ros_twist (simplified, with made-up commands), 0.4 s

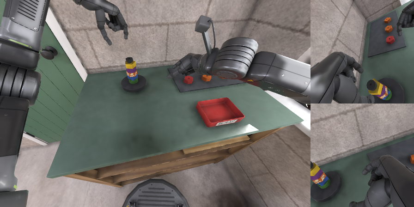R 549 -55 168, 24 71 -66, 94 -33 -1, 44, tips 15 6 124, 15 87 125, 6 44 74, -10 40 66, -21 39 60. L 622 169 265, 5 -10 -99, -61 79 -11, 35, tips 15 -12 124, 15 -81 126, 6 -44 74, -10 -40 66, -21 -39 60. Base. Head 2 39. Camera 162 3 401, 66 3 -75, 3 -100 -1

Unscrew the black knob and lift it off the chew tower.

right_twist: {linear: {x: 0.016, y: 0.004, z: -0.016}, angular: {x: -0.10, y: 0.01, z: -0.07}}
right_gripper: {position: 0.045}
right_thumb: {thumb_x: 0.000, thumb_y: 0.000, thumb_z: 0.000}
right_index: {index_x: 0.000, index_y: 0.000, index_z: 0.000}
right_middle: {middle_x: 0.000, middle_y: 0.000, middle_z: 0.000}
right_ring: {ring_x: 0.000, ring_y: 0.000, ring_z: 0.000}
right_little: {little_x: 0.000, little_y: 0.000, little_z: 0.000}
left_twist: {linear: {x: 0.077, y: -0.054, z: -0.080}, angular: {x: 0.22, y: 0.09, z: -0.20}}
left_gripper: {position: 0.035}
left_thumb: {thumb_x: 0.000, thumb_y: 0.000, thumb_z: 0.000}
left_index: {index_x: 0.000, index_y: 0.000, index_z: 0.000}
left_middle: {middle_x: 0.000, middle_y: 0.000, middle_z: 0.000}
left_ring: {ring_x: 0.000, ring_y: 0.000, ring_z: 0.000}
left_little: {little_x: 0.000, little_y: 0.000, little_z: 0.000}
cmd_vel: {linear: {x: 0.000, y: 0.000}, angular: {z: 0.000}}
head: {pan: 0.00, tilt: 0.00}
